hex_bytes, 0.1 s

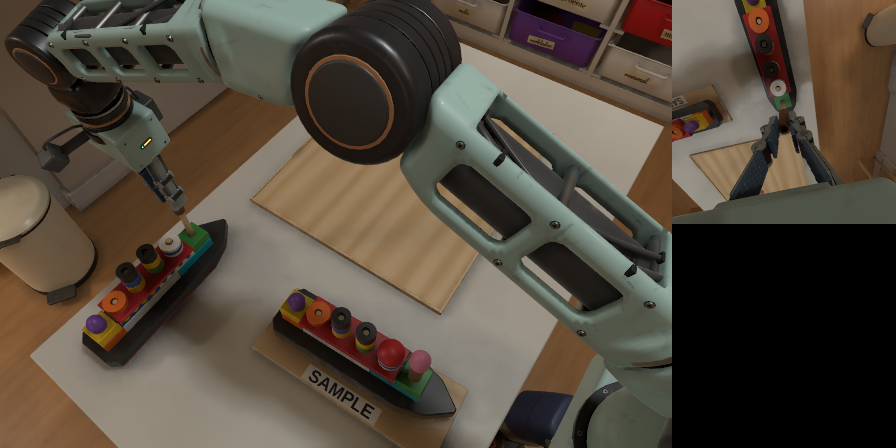R -265 575 440, 7 99 9, -82 1 57, 17. Base. Camera 767, -2 83 55, 100 2 0

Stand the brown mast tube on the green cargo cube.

812809862800800800F27800800800
